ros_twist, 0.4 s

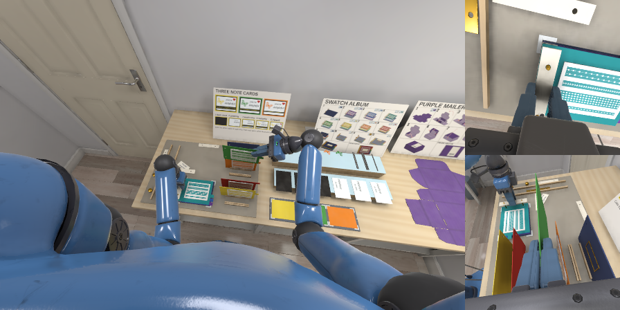R 510 0 254, -2 82 -57, 100 6 5, 5. L 373 335 57, 0 0 -100, 7 -100 0, 21. Base. Head 11 57. Camera 99 14 860, 53 11 -84, 20 -98 0

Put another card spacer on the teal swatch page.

right_twist: {linear: {x: 0.000, y: 0.000, z: 0.000}, angular: {x: 0.00, y: 0.00, z: 0.00}}
right_gripper: {position: 0.000}
left_twist: {linear: {x: 0.000, y: 0.000, z: -0.054}, angular: {x: 0.02, y: 0.01, z: 0.00}}
left_gripper: {position: 0.000}
cmd_vel: {linear: {x: 0.000, y: 0.000}, angular: {z: 0.000}}
head: {pan: 0.00, tilt: 0.00}
